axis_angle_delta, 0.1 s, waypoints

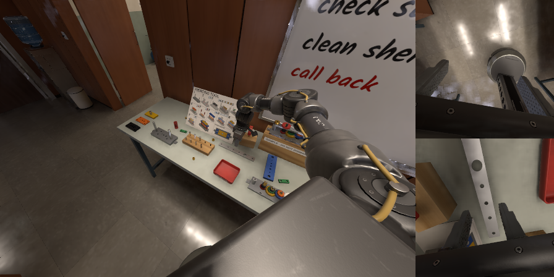R 557 -487 98, 0 0 -100, -49 87 0, 45. L 467 430 469, 0 0 -100, 0 -100 0, 110. Base. Head -28 46. Camera 122 -37 746, 61 -33 -72, -47 -88 0

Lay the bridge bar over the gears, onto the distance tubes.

right position: 0.0 -0.1 -1.3; rotation: 0.02 -0.03 -1.00 0.5
left position: -0.1 0.0 0.1; rotation: 0.78 -0.55 0.29 0.1
base: 0.0 0.0 0.0
head: 0.6 0.3
